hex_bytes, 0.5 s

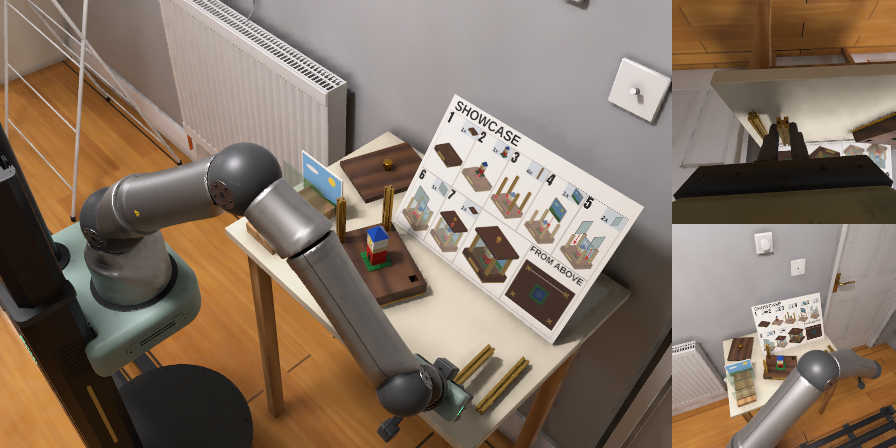R 200 1001 579, 45 76 46, -72 0 70, 14. Camera 1850, 0 72 69, 100 -1 0

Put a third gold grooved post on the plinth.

62B9CB6598B5C3691AFF2
